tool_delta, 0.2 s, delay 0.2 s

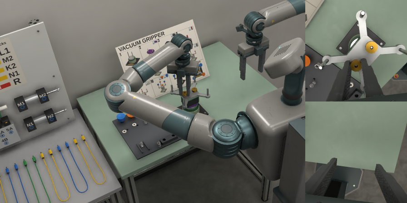R 312 1176 1439, 0 100 0, 89 0 45, 84. L 11 1217 1391, 0 100 0, 96 0 -27, 22. Base. Camera 1355, -7 67 74, 99 11 0

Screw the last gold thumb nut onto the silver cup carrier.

R500500500500500500500 L501499500500500528478 B500500500
